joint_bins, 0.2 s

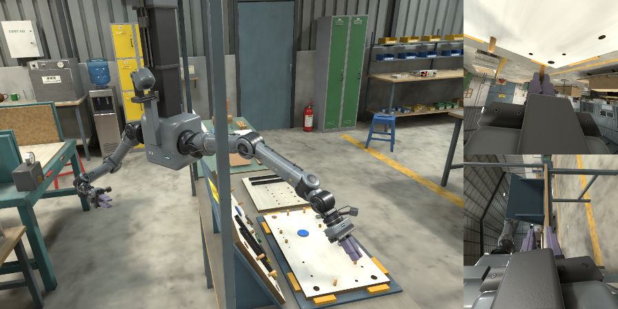R joints 7 44 -19 111 -56 34 109, 380 -84 44, 0 100 0, 20 0 -98, 24. L joints -21 109 -73 46 10 16 -2, 152 1051 95, 18 69 -70, -96 27 2, 8. Torso joints 290. Base. Camera 1062 1237 821, -73 -57 -37, -60 80 -4

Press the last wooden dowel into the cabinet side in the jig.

128 128 128 128 128 128 128 64 114 106 160 96 131 133 106 0 128 128 128 128
